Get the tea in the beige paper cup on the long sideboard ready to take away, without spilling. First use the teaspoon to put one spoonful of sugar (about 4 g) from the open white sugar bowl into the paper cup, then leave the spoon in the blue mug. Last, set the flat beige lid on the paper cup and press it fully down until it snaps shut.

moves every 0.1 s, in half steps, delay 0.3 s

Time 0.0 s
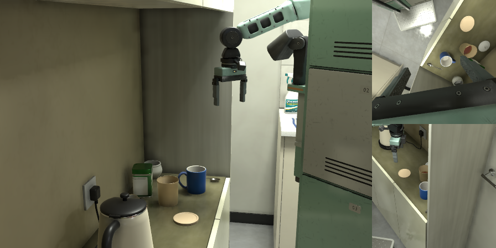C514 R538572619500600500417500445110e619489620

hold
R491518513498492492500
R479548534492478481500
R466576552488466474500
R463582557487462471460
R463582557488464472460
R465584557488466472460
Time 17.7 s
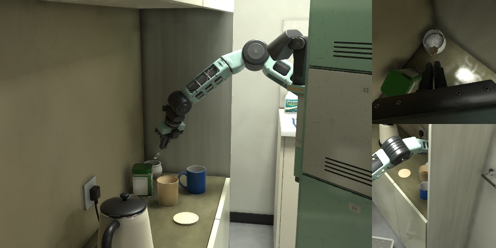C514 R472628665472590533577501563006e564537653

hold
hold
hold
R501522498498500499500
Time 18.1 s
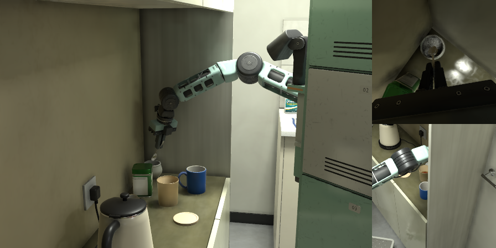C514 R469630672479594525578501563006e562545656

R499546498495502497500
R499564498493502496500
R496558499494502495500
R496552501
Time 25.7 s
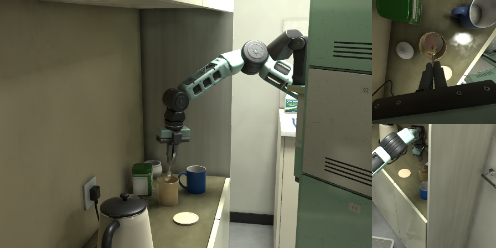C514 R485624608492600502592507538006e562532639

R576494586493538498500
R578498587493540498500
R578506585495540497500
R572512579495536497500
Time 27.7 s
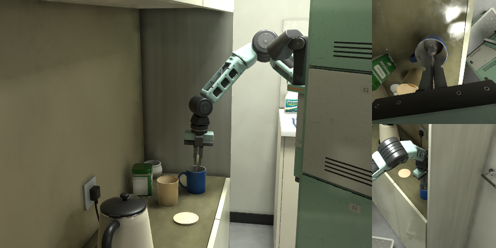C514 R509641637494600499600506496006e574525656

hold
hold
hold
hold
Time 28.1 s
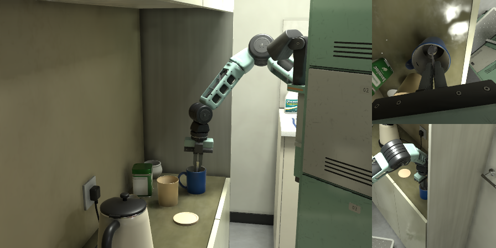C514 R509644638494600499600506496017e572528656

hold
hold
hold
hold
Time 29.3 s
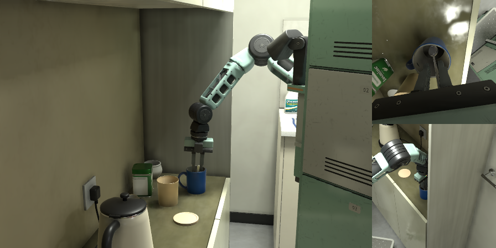C514 R509644638494600499600506496018e573527656

R503430489499500498540
R497446461500500494540
R489464430501500489540
R484482405502500491540
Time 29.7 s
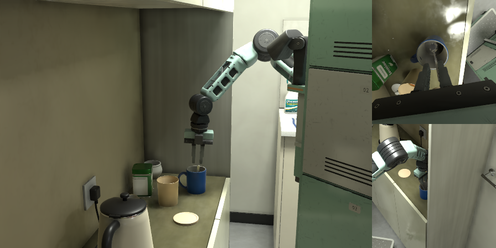C514 R509632637494600499600506496018e578521656

R481494395500500494540
R480504393501500498540
R480512393500500500538
R481522395
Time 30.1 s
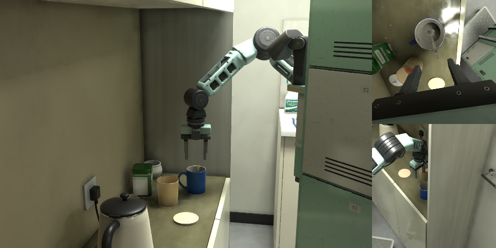C514 R506628622500600499600500496065e573522647

R482532399
R483544403502500499500
R483550407
R483560415
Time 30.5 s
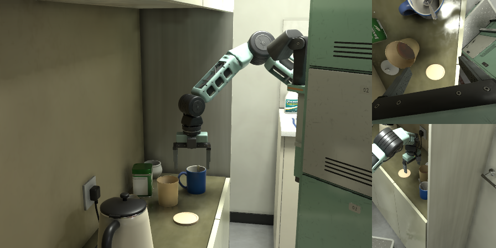C514 R502632602500600499600500496103e565526636

R486568425
R490576438
R491576450
R495552470
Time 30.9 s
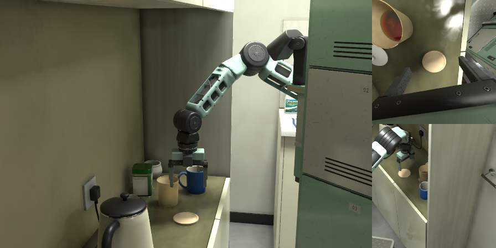C514 R499643585501600500600499496103e557536624

R498522488
hold
hold
hold
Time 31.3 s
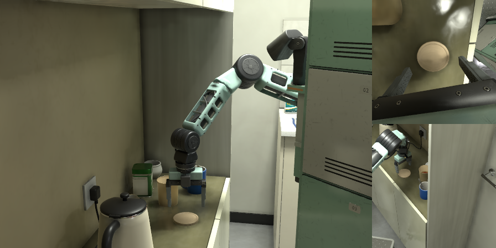C514 R498654578500600500600500496103e552544619

hold
R499532498
R498562499
R498570499
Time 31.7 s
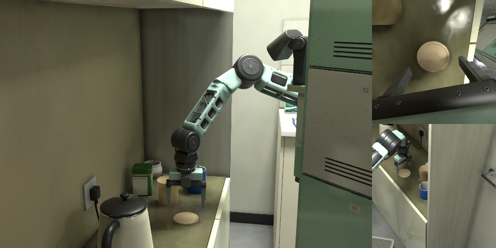C514 R498654578500600500600500496103e552544619

R498546499
R501524498
hold
hold
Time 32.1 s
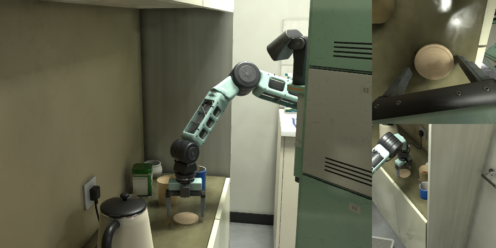C514 R497665578500600500600500496103e549551617

R500498500500500500496
hold
hold
R502498499
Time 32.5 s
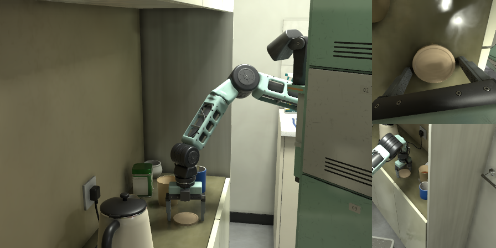C514 R497666578500600500600500496103e549552617

R502498499501500502496
hold
R502498499500500500496
hold
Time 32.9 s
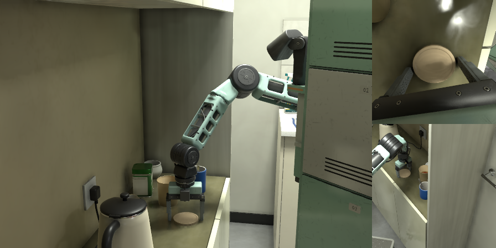C514 R497666578500600500600500496095e549552617

R502498499500500500496
hold
R502498499500500500497
hold
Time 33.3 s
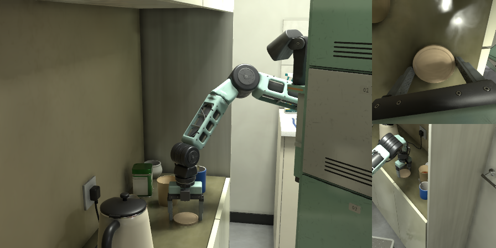C514 R497666578500600500600500496089e549552617

R500500500
hold
hold
hold
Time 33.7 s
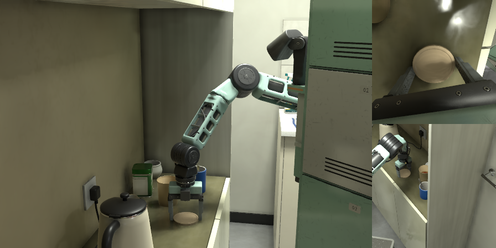C514 R497666578500600500600500496088e549552617

R502474499e505486509
R501446502e511470516
R496414507
R492404515
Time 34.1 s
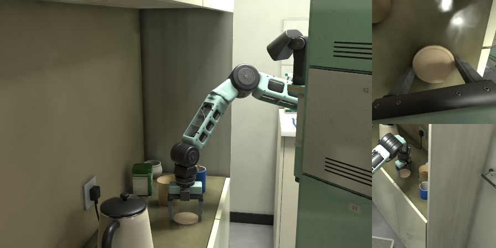C514 R497665578500600500600500496088e549551617

R485396525
R481400535
R473406544
R469416551
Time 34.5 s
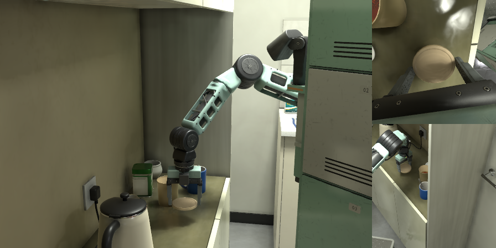C514 R495645582500600500600500496088e554541622

R464432561
R459450573
R453468581
R452480583
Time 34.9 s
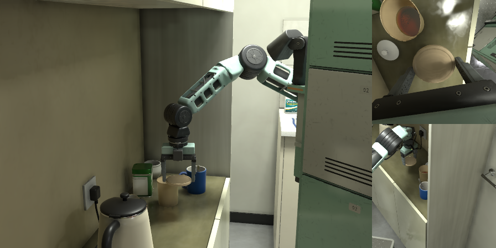C514 R490631591500600500600500496088e557535628

R467490556
R486496523
hold
hold
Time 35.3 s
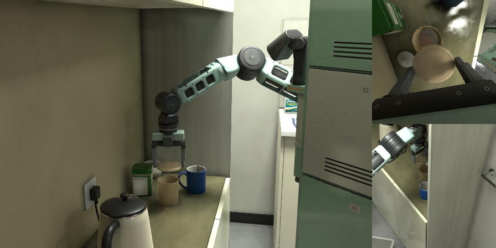C514 R481627606500600500600500496088e556539633

R501524516
R501550531
R503564539
R502556529
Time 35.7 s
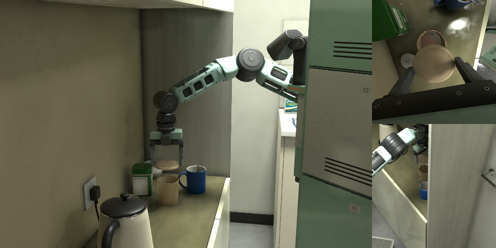C514 R480627607500600500600500496088e556539634

R503546516
R501538504
R501528498
R501520498
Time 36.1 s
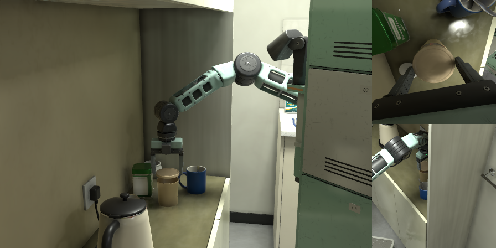C514 R481639613500600500600500496088e554545637

R502510499
hold
hold
R502502499500500500512
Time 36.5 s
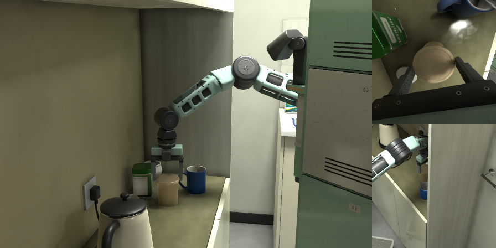C514 R481643613500600500600500496088e553547637

hold
hold
hold
R499490498
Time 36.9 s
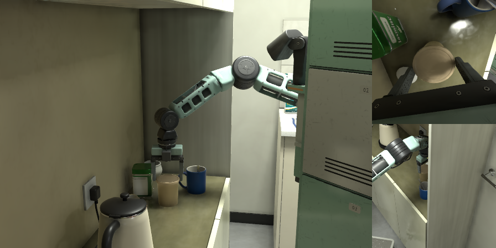C514 R481644613500600500600500496096e553547637

R499476498
R501472498
R502478499
R502488499
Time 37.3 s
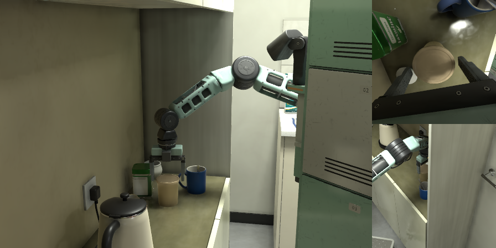C514 R480642613500600500600500496100e553546637

hold
hold
R501500498500500500460
R501500498500500500460
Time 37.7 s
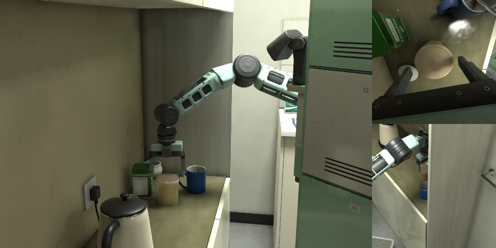C514 R481640613500600500600500496100e554545637

R501498498500500500460
R502498499
R502498499500500500472
hold
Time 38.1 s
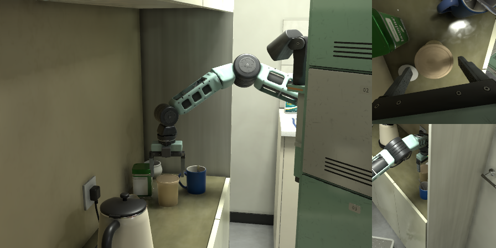C514 R481640613500600500600500496083e554545637

hold
hold
hold
hold
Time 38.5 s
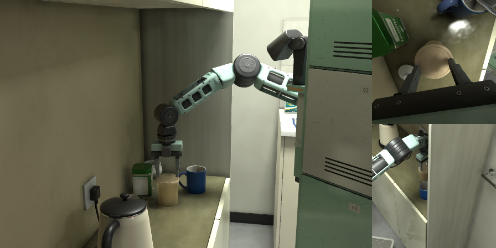C514 R481640613500600500600500496060e554545637

hold
R501504498
R501510498
R502512499
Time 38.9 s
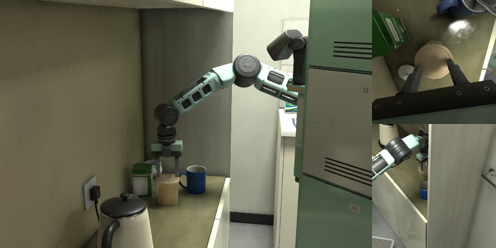C514 R481640613500600500600500496055e554545637

R502508499
R502504499
hold
hold
